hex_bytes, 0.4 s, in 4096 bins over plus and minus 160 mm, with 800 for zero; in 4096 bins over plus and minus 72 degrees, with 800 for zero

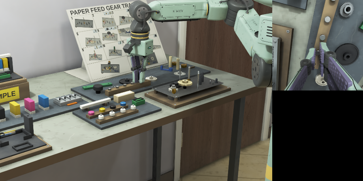R 17 523 1589, 1 100 0, -80 1 60, 8. Base. Camera 570, 0 34 94, 100 -1 0

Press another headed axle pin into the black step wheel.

7F07D161880180080EFFF800800800
